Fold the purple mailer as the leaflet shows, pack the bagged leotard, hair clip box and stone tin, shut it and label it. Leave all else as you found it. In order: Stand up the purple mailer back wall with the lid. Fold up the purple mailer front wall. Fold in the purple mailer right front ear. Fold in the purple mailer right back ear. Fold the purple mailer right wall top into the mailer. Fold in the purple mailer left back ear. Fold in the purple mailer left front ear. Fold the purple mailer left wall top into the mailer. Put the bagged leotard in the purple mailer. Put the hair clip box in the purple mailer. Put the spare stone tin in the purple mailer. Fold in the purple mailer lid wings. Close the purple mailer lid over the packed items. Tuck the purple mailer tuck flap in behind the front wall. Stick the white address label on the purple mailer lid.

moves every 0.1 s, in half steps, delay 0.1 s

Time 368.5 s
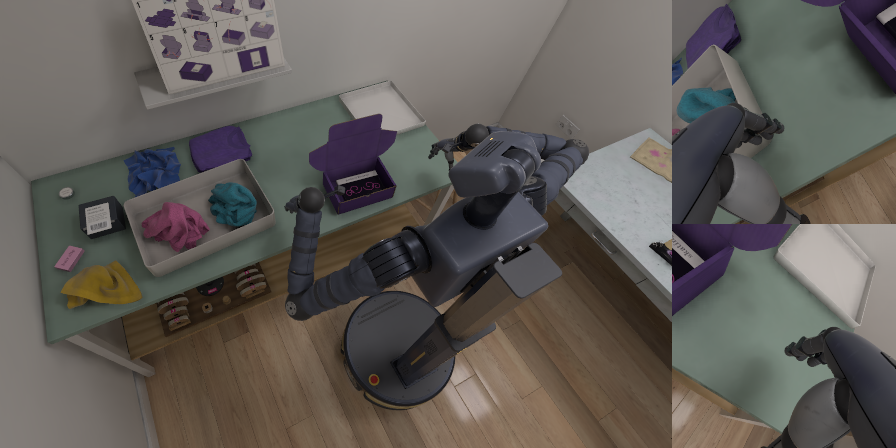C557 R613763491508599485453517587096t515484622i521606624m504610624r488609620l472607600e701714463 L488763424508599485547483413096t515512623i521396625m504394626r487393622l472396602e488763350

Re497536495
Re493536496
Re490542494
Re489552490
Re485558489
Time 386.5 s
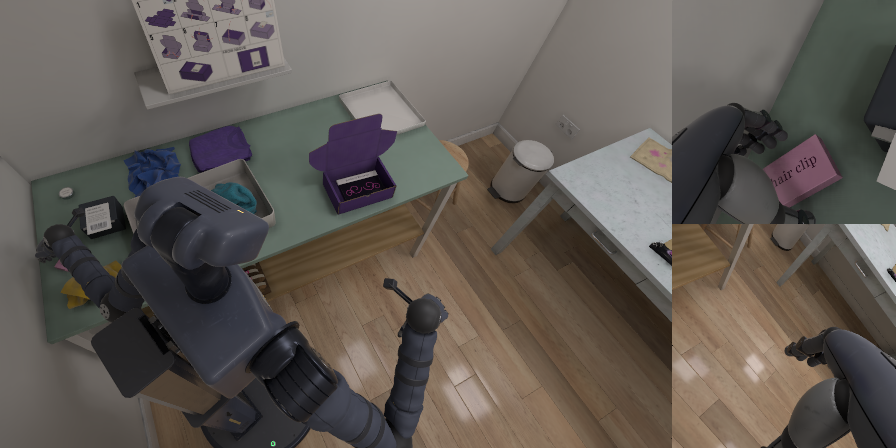C557 R565741334488599488571517569096t515484622i521606624m504610624r488609620l472607600e544741263 L286795399500600500598500479076t515499624i521407626m504408625r488407622l472406607e370744340

L500522500
hold
hold
Lt500496500i500503500m500504500r500503500l500504501
Lt500495500i500504500m500505500r500504500
Lt500495500i500504500m500505500r500504500l500504501
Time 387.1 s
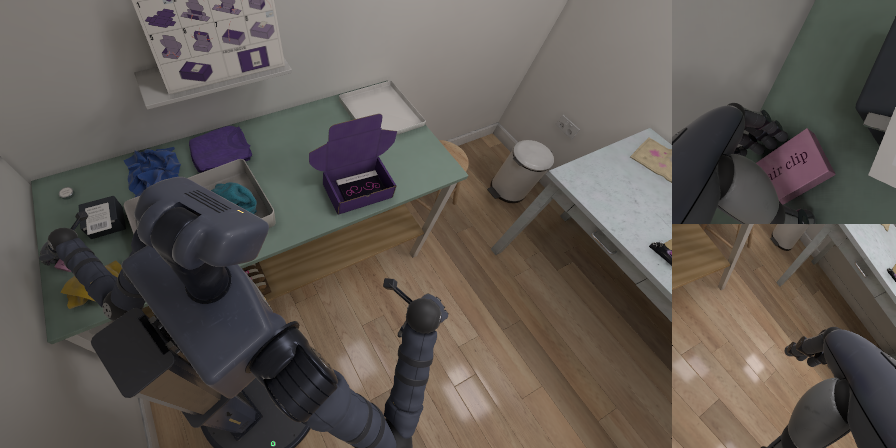C557 R565741334488599488571517569096t515484622i521606624m504610624r488609620l472607600e544741263 L286798399500600500598500479070t515496624i521410626m504411625r488409622l472409608e371745341

Lt500495500i500504500m500505500r500504500l500508501
Lt500495500i500504500m500505500r500504500
Lt500495500i500504500m500505500r500504500l500505500
Lt500496500i500504500m500505500r500504500l500504500
Lt500496500i500504500m500505500r500505500l500504500
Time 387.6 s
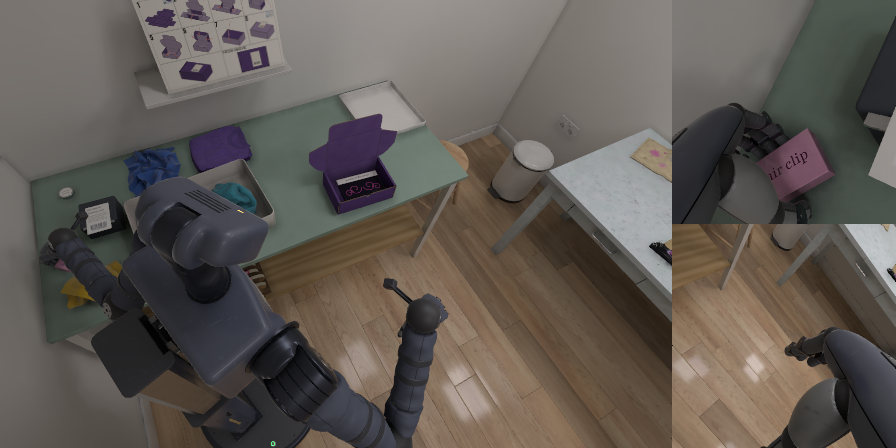C557 R565741334488599488571517569096t515484622i521606624m504610624r488609620l472607600e544741263 L286798399500600500598500479056t515489624i521416626m504418626r488415622l473418609e371745341

Lt500496500i500504500m500505500r500505500l500505500
Lt500496500i500505500m500505500r500505500l500505500
Lt500496500i500505500m500505500r500505500l500505500
Lt500501500i500505500m500501500r500505500l500505500
Li500506500r500505500l500505500
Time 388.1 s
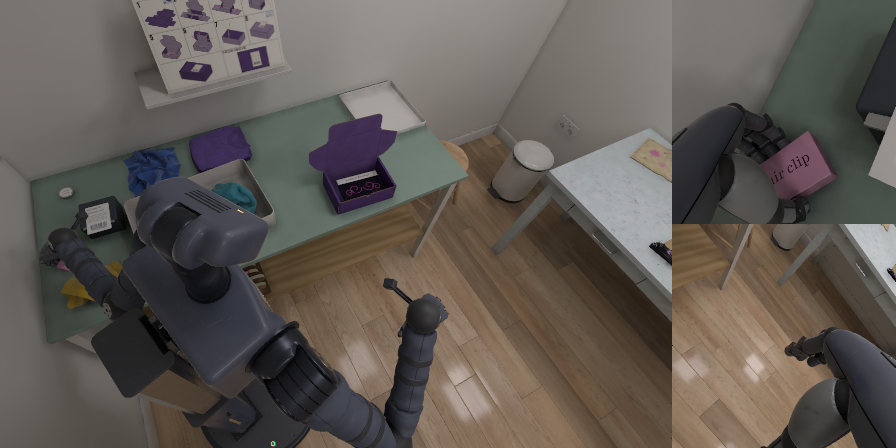C557 R565741334488599488571517569096t515484622i521606624m504610624r488609620l472607600e544741263 L286798399500600500598500479048t516486625i521423626m504424626r488424622l473427609e371745341

Lt500497500i500501500m500502500r500506500l500501500
Lt500491499i500501499m500503499
Lt500486498i500503499m500504499r500502499
Lt500486498i500505499r500502499
Lt500487498i500506499m500504499l500501500
